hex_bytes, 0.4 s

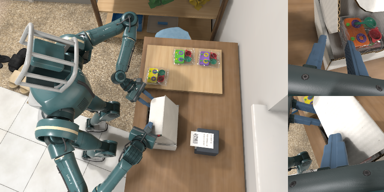R -10 1091 330, 32 58 75, 92 0 -39, 0. L -9 1181 482, 73 55 -40, -48 0 -88, 33. Base. Camera 1319, -3 92 40, 100 3 0

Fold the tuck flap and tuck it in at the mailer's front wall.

800800800800800800FFF7BE6B26FB5237D09E0CE4800800800
